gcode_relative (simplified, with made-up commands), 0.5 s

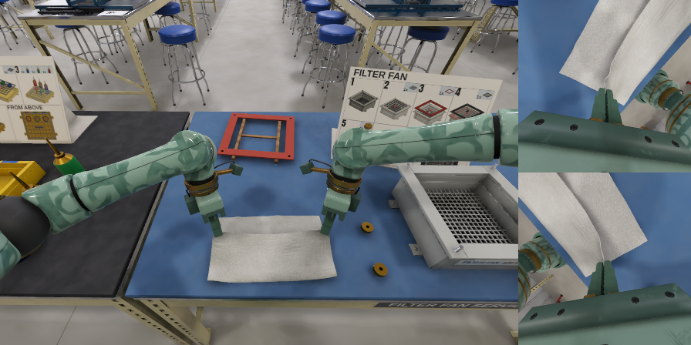R 435 -162 59, -29 13 -95, 87 -38 -31, 2. L 430 102 58, -29 -14 -95, -86 -40 32, 1. Base. Head 0 46. Camera 148 0 552, 69 0 -72, 0 -100 0

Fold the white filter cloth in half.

T1 G91 G1 X42.4 Y-0.2 Z-22.5 A2.8 B5.6 C-9.3 S0.1
T2 G91 G1 X40.8 Y1.3 Z-23.6 A-2.8 B5.7 C9.5 S0.0
